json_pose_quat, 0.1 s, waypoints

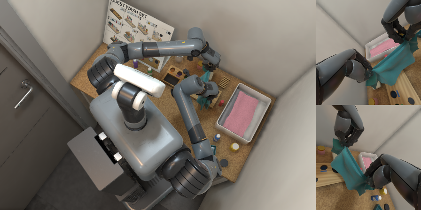R 463 28 228, -1 0 -100, 92 -39 -1, 0, tips 10 39 122, 24 53 124, 6 59 126, -13 50 121. L 573 129 224, -1 0 -100, -56 83 1, 0, tips 21 -43 122, 25 -59 126, 6 -53 124, -13 -49 121. Base. Camera -47 -223 1408, 23 28 -93, 78 -63 0
{"right": {"position": [0.463, 0.028, 0.228], "rotation": [0.001, -0.832, -0.554, 0.004], "gripper": 0.000, "thumb": [0.010, 0.039, 0.122], "index": [0.024, 0.053, 0.124], "middle": [0.006, 0.059, 0.126], "ring": [-0.013, 0.050, 0.121]}, "left": {"position": [0.573, 0.129, 0.224], "rotation": [0.004, 0.292, -0.956, -0.003], "gripper": 0.000, "thumb": [0.021, -0.043, 0.122], "index": [0.025, -0.059, 0.126], "middle": [0.006, -0.053, 0.124], "ring": [-0.013, -0.049, 0.121]}, "base": [0.000, 0.000, 0.000]}

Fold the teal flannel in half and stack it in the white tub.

{"right": {"position": [0.462, 0.027, 0.228], "rotation": [0.002, -0.829, -0.560, 0.001], "thumb": [0.022, 0.070, 0.107], "index": [0.022, 0.036, 0.116], "middle": [0.006, 0.044, 0.119], "ring": [-0.013, 0.048, 0.121]}, "left": {"position": [0.573, 0.130, 0.225], "rotation": [0.003, 0.292, -0.956, -0.003], "thumb": [0.022, -0.071, 0.107], "index": [0.022, -0.035, 0.116], "middle": [0.006, -0.045, 0.119], "ring": [-0.013, -0.050, 0.121]}, "base": [0.056, -0.006, -0.227]}
